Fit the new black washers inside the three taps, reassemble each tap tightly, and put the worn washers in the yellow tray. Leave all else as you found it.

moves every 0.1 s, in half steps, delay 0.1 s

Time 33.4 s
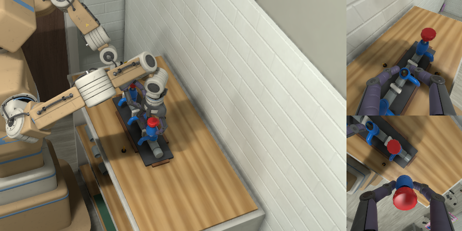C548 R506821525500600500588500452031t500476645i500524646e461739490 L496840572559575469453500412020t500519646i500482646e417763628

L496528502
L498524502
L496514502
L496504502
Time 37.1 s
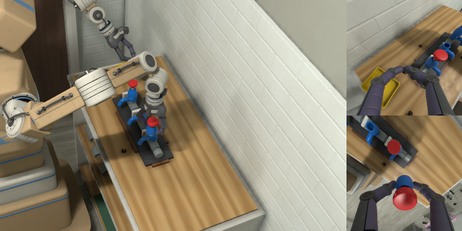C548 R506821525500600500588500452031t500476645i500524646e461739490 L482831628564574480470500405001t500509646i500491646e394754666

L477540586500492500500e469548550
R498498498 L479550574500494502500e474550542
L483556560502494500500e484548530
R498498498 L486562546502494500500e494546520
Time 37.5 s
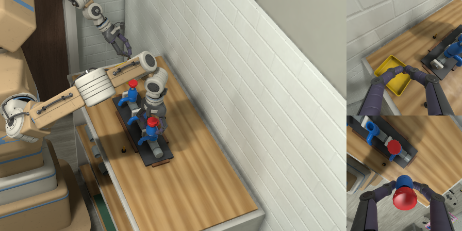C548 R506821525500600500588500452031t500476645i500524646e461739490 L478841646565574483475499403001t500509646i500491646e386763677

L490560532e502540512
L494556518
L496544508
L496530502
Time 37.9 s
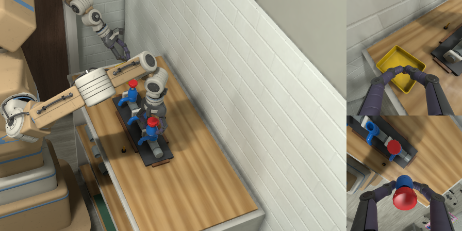C548 R506821525500600500588500452031t500476645i500524646e461739490 L476854652565575485477500403001t500509646i500491646e385771681

L496512500
L498502498
L498498498
hold
hold
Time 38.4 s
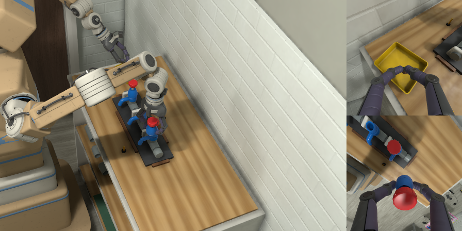C548 R506821525500600500588500452031t500476645i500524646e461739490 L476857652565574485477500403001t500509646i500491646e386774681

hold
hold
hold
L500496496
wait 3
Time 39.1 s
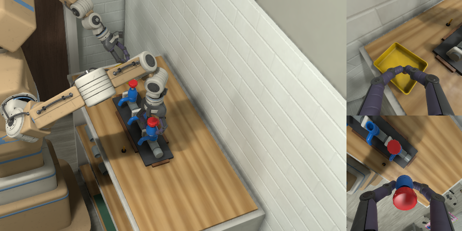C548 R506821525500600500588500452031t500476645i500524646e461739490 L476857652565574485477500403001t500509646i500491646e386774681

L496508500
L496520500
L496530500
L496536500
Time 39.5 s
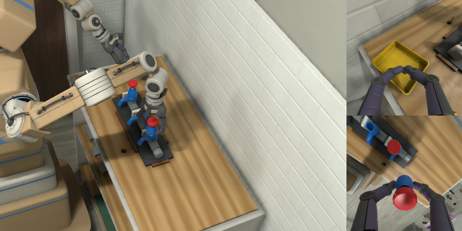C548 R506821525500600500588500452031t500476645i500524646e461739490 L476860652565574485477500403001t500509646i500491646e386776681

L498530500
L498520498
L498506498
hold
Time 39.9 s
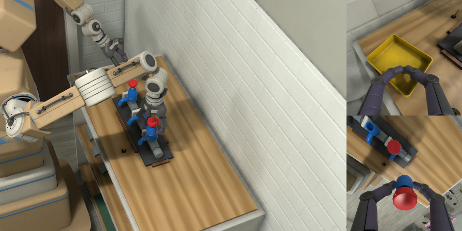C548 R506821525500600500588500452031t500476645i500524646e461739490 L476866652565574485477500403001t500509646i500491646e388780681

hold
hold
Lt500494497i500509496
Lt500498499i500503499
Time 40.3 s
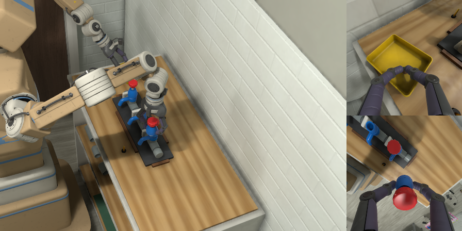C548 R506821525500600500588500452031t500476645i500524646e461739490 L476866652565574485477500403001t500509646i500491646e388780681

Lt500501500i500499500
Lt500503500i500497500
Lt500505500i500495500
Lt500509500i500492500
Lt500507500i500494500
Lt500504500
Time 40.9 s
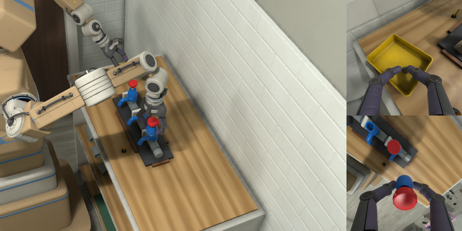C548 R506821525500600500588500452031t500476645i500524646e461739490 L476866652565574485477500403012t500515646i500486646e388780681

hold
L498484500
L496470498
L486458490500498500500
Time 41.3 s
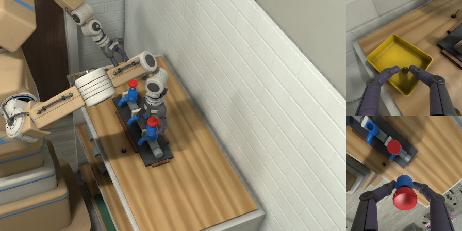C548 R506821525500600500588500452031t500476645i500524646e461739490 L476865652565574485477500403020t500519646i500482646e388780681

L472452478500496500500
L442458459498492500500
L417470441500488500500e468486514
L407484435500486500500e478496510
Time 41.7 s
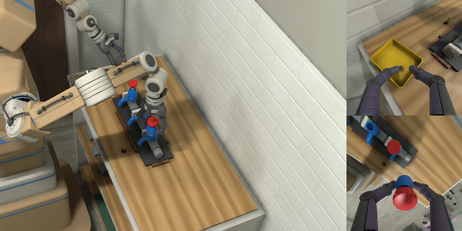C548 R506821525500600500588500452031t500476645i500524646e461739490 L470857648566574487480500402020t500519646i500482646e383774682

L413494439500488500500e496510504
L429506449500492502500e506518500
L446514461500494502500e516514494
L468518476e516516496
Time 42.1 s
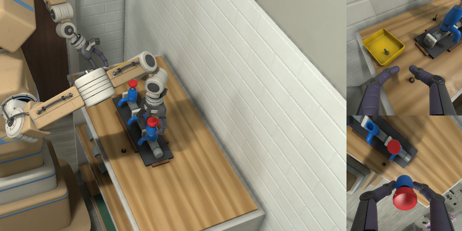C548 R506821525500600500588500452031t500476645i500524646e461739490 L452855636567574493489500401020t500519646i500482646e380775684

L484518488e508512496
L494510496e506508500
hold
hold
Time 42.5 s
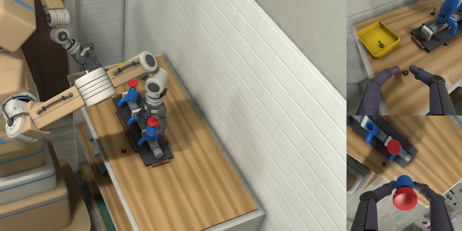C548 R506821525500600500588500452031t500476645i500524646e461739490 L448859633567574493490500400020t500519646i500482646e382777683

hold
hold
L496506498
L496516496
L498528496
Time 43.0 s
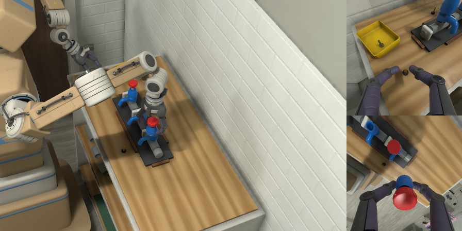C548 R506821525500600500588500452031t500476645i500524646e461739490 L447860633566574493490500400020t500519646i500482646e382778683

L498532496
L498524498
L498514498
hold
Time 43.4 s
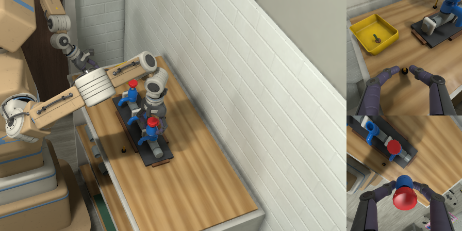C548 R506821525500600500588500452031t500476645i500524646e461739490 L447866632566575493490500400020t500519646i500482646e383784684

hold
L498498500
Ri500447463
hold
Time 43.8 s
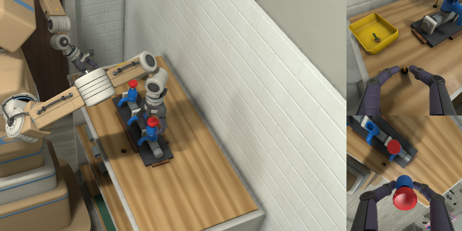C548 R506821525500600500588500452031t500476645i500524646e461739490 L447867632566574493490500400020t500519646i500482646e382785684

hold
Lt500495500i500504500
hold
Li500504500
Lt500495500i500504500
Li500504500
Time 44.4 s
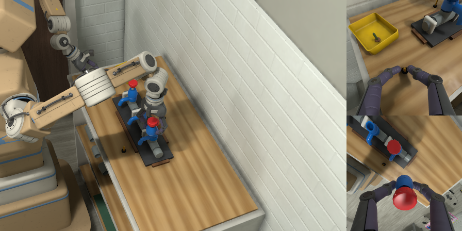C548 R506821525500600500588500452031t500476645i500524646e461739490 L447867632566574493490500400012t500514646i500485646e382785684

Lt500496500i500504500
Lt500495500i500505500
Li500505500
Lt500498499i500504498
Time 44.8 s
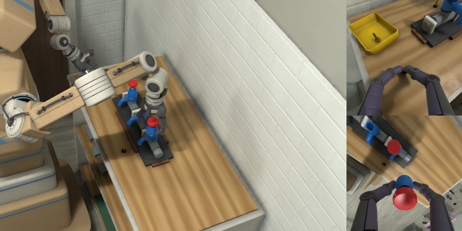C548 R506821525500600500588500452031t500476645i500524646e461739490 L447867632566574493490500400005t500510646i500489647e382785684

Lt500496497i500509496
Lt500492495i500513493
Lt500492496i500512495
L498490498t500492497i500512495
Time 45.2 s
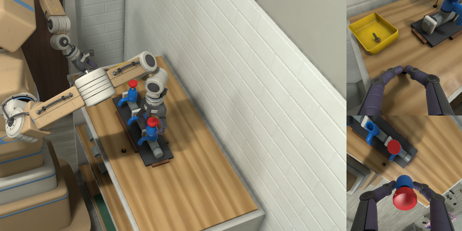C548 R506821525500600500588500452031t500476645i500524646e461739490 L447867632566574493490500400002t500509646i500490646e382785684

L498476498t500492497
L500454496500502500500
L504428494500504500500
L508416488500506500500e502424486
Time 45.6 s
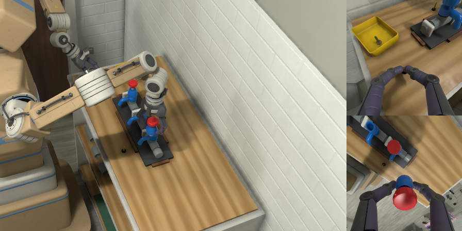C548 R506821525500600500588500452031t500476645i500524646e461739490 L448862632567574493489500401002t500509646i500490646e382781684

L514410480500508500500e506418478
L522416470500510500500e510426472
L530424462502510500500
L538432454502510500500
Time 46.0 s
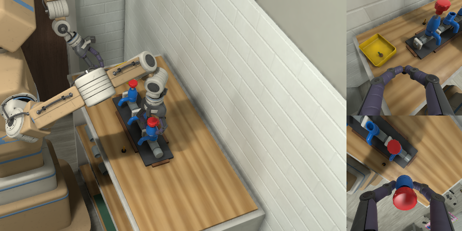C548 R506821525500600500588500452031t500476645i500524646e461739490 L450847629566574489485500401002t500509646i500490646e383765680

L543438444500512500500
L553448431500512500500
L561456421500514500500
L569460413500516500500e555484435
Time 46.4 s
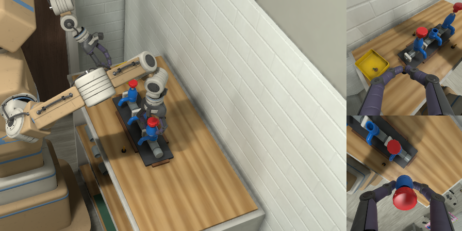C548 R506821525500600500588500452031t500476645i500524646e461739490 L460832616565574484476500403002t500509646i500490646e390755670

L573462407498516498500e555488429
L573464407498516498500
L569468413500516498500
L563474419500514498500
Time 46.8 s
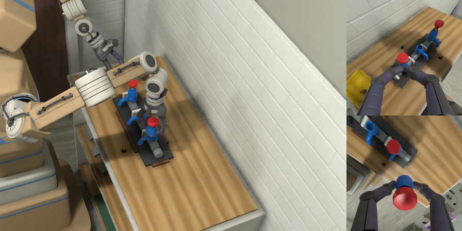C548 R506821525500600500588500452031t500476645i500524646e461739490 L474826599563575478466500406001t500509646i500490646e402752655

L555486429500510498500
L547500442500508498500
L541514448498508498500
L534532456498506498500
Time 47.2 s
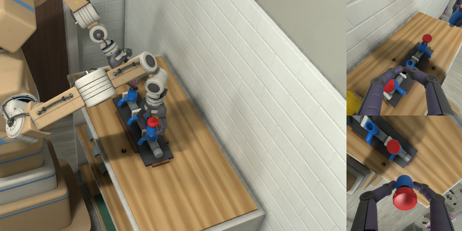C548 R506821524500600500588500452031t500476645i500524646e461739490 L489822581560575472457500410001t500509646i500490646e410754640

L528548466500506498500
L520556478
L510560486500502498500
L502548492
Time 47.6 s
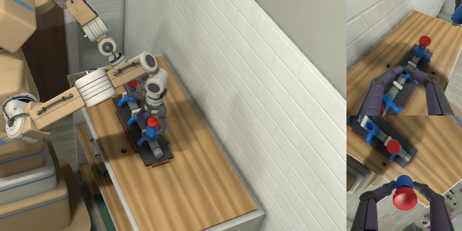C548 R506821524500600500588500452031t500476645i500524646e461739490 L496832573559575469453500412001t500509646i500490646e416762632

L498532500
L498516502
hold
hold
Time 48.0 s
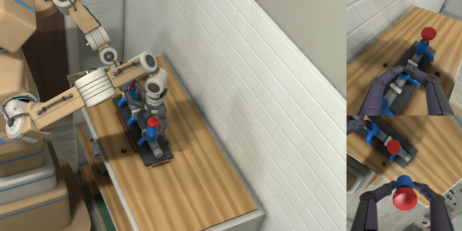C548 R506821524500600500588500452031t500476645i500524646e461739490 L496840572559574469453500412001t500509646i500490646e418768631

L496496500
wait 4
L496498504
hold
hold
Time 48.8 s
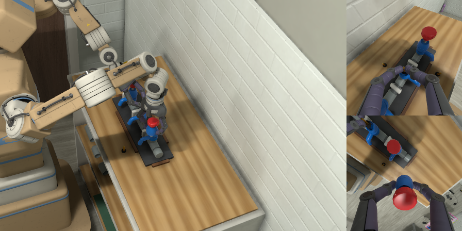C548 R506821524500600500588500452031t500476645i500524646e461739490 L496840572559574469453500412001t500509646i500490646e418768631

hold
L496498502
L494502502
L494506502
L496508502
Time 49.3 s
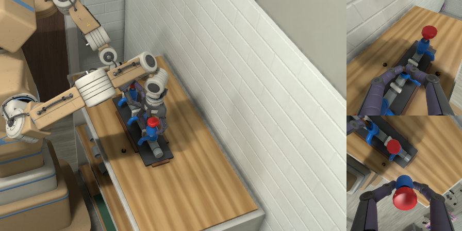C548 R506821524500600500588500452031t500476645i500524646e461739490 L496841572559574469453500412001t500509646i500490646e418768632

L498508500
L498508500
L496508500
L496508500
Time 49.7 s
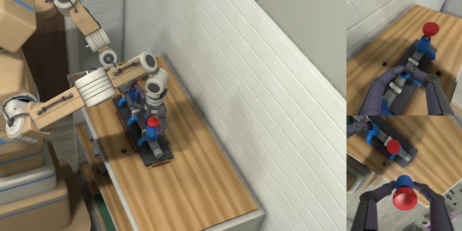C548 R506821524500600500588500452031t500476645i500524646e461739490 L496843572559574469453500412001t500509646i500490646e418769632

L496510500
L498508502
L498508502
L496508502
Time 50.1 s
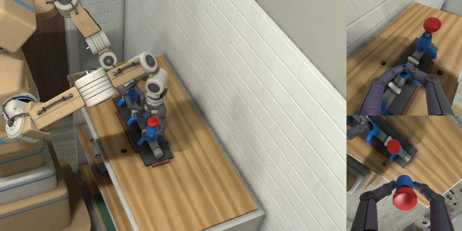C548 R506821524500600500588500452031t500476645i500524646e461739490 L496845572559574469453500412001t500509646i500490646e419771632

L496508500
hold
L496496502
hold
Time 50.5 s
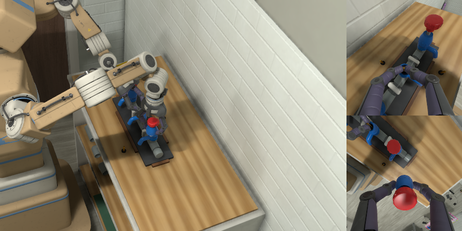C548 R506821524500600500588500452031t500476645i500524646e461739490 L496847572559574469453500412001t500509646i500491646e419772632

hold
hold
hold
hold
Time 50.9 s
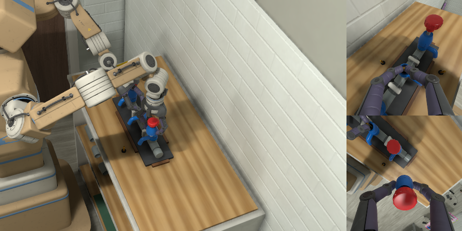C548 R506821524500600500588500452031t500476645i500524646e461739490 L496847572559574469453500412001t500509646i500491646e419772632

Lt500494498i500508497
Lt500498499i500502499
Lt500501500i500499500
Lt500503500i500497500
Lt500506500i500495500
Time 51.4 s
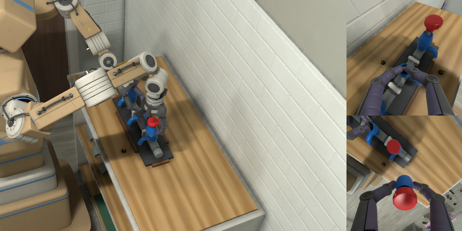C548 R506821524500600500588500452031t500476645i500524646e461739490 L496847572559574469453500412004t500510646i500489646e419772632

Lt500509500i500492500
Lt500507500i500495500
L498496500t500503500i500497500
R496494502 L498494500
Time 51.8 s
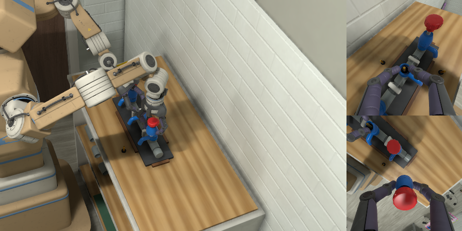C548 R506821524500600500588500452031t500476645i500524646e461739490 L496847572559574469453500412016t500517646i500484646e419772632

R494488510500498500500 L498484500
R492484524500492500500 L496470502
R487488550500484500500 L494454506
R483498578500476500500 L490440514500498502500
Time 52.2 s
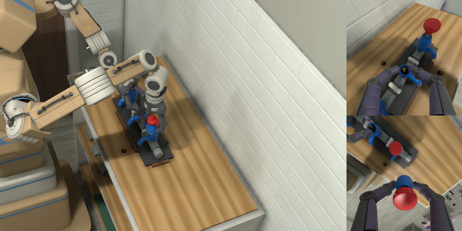C548 R505819527500600500589500454031t500476645i500524646e460738492 L496844572559574469453500412019t500518646i500482646e419770632

R477512600500466500500 L482432528500496504500
R475520610500458498500 L474436544502496504500
R475528612502456498500 L465444560502494506500
R477534608502458500500 L457450572502494506500
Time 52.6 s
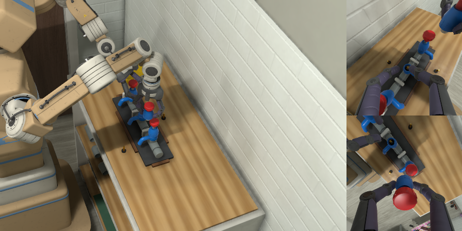C548 R502821546500600499597500476031t500476645i500524646e460740507 L493832578559575470455500411019t500518646i500482646e415761637

R479540596502462500500 L451458587504492506500
R481542578502470500500 L447464599504492508500
R487542554502480498500 L443470603504492508500
R492540534502490498500 L443476601502492508500
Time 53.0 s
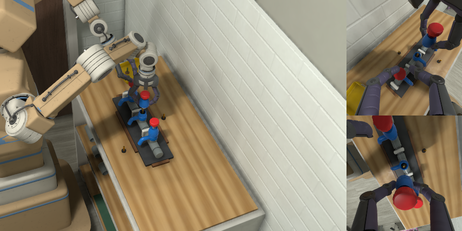C548 R498829565500600499600500501031t500476645i500524646e457747523 L485824593557578475459500409019t500518646i500482646e405753650

R496530514502496500500 L447484591502494508500
R498518502 L455490580502496506500
R498506498 L463498564502498504500
L472506548
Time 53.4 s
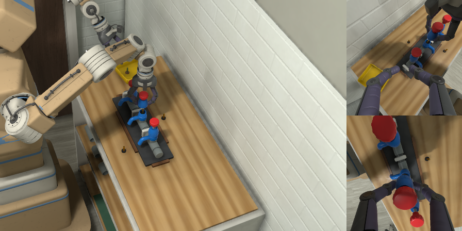C548 R497837572500600500600500509031t500476645i500524646e458751527 L473819616554581478464499407019t500518646i500482646e392750665

L482512528
L490512514
L496506502
hold
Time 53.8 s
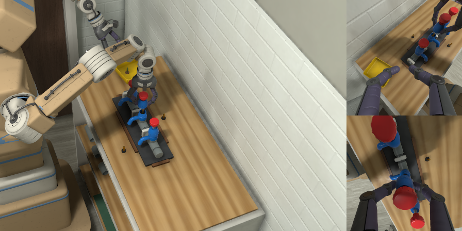C548 R497837572500600500600500508031t500476645i500524646e458751527 L469821623554582479464499407019t500518646i500482646e388752670

R498498496
hold
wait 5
R498498496 L500498496
R500498494 L500498494
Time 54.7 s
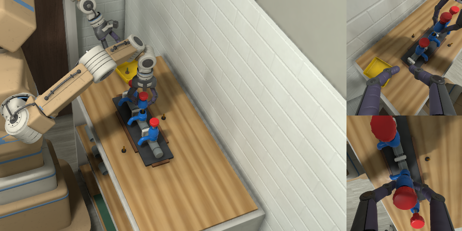C548 R497838572500600500600500508031t500476645i500524646e458751527 L469822623554582479464499407019t500518646i500482646e388752670

Le504494492
hold
hold
hold
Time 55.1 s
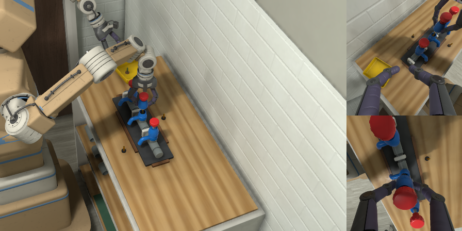C548 R497838571500600500600500508031t500476645i500524646e459751527 L469822623554582479464499407019t500518646i500482646e388751669

hold
R500500496
R500504496
R500508496
R500508498
R498508498
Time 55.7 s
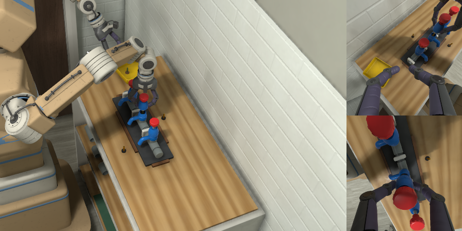C548 R497839571500600500600500508031t500476645i500524646e459752527 L469822623554582479464499407019t500518646i500482646e388751669

R498508498
R498510498
R498510496
R498510496
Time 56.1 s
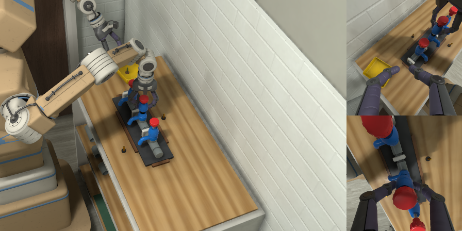C548 R497842571500600500600500508031t500476645i500524646e460753527 L469822623554582479464499407019t500518646i500482646e388751669

R498508498
R498508498
R498508498
R498510496
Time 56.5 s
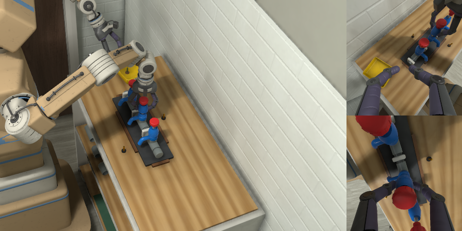C548 R498844571500600500600500508031t500476645i500524646e460755527 L469822623554582479464499407019t500518646i500482646e388751669

R498510496
R498510496
R498508498
R498508498
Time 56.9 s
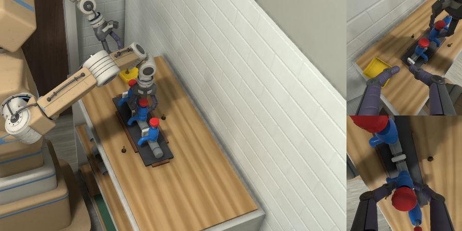C548 R498847571500600500600500508031t500476645i500524646e461756527 L469822623554582479464499407019t500518646i500482646e388751669

R498508498
R498496498
hold
hold
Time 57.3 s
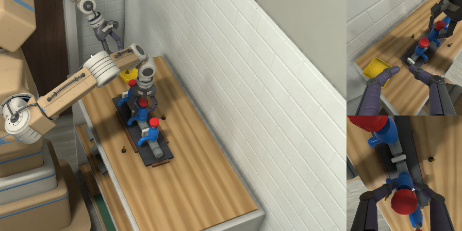C548 R497848571500600500600500508031t500476645i500523646e461757527 L469822623554582479464499407019t500518646i500482646e388751669

hold
hold
hold
R498496496500532498500
R498498496500566498500
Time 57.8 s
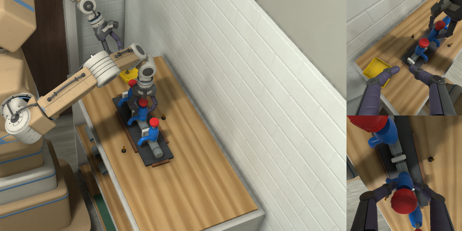C548 R497847571500600500600500506031t500476645i500523646e461756527 L469822623554582479464499407019t500518646i500482646e388751669

R498500498500592500500
R498500498500606500500
R498498500500612500500e512536508
R498498500500614500500
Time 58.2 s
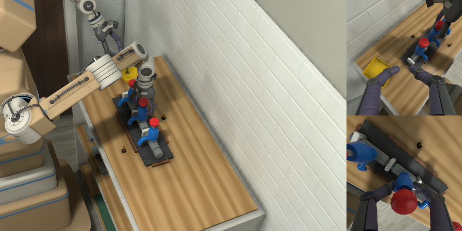C548 R497848571501600500581499441031t500476645i500523646e463759527 L469822623554582479464499407019t500518646i500482646e388751669

R498498498500614500500
R498498498500614500500
R498496500500614500500
R498496500500614500500e496514514
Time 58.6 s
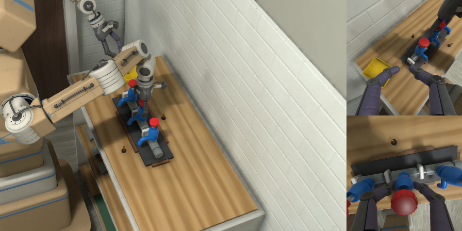C548 R497848571500600500521500402031t500476645i500523646e465765527 L469822623554582479464499407019t500518646i500482646e388751669

R500496500500612498500e494506512
R500496500500612498500e496504508
R500496500500612500500e496502508
R500496500500614500500e496502508
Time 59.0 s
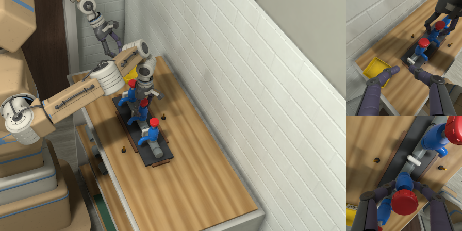C548 R497848571499600500434499425031t500476645i500524646e465767528 L469822623554582479464500407019t500518646i500482646e388751669

R500496500500614498500t500536482i500447462
R502496498500614498500e498506506
R502496498500614500500e496500506
R502496498500614500500e498502504
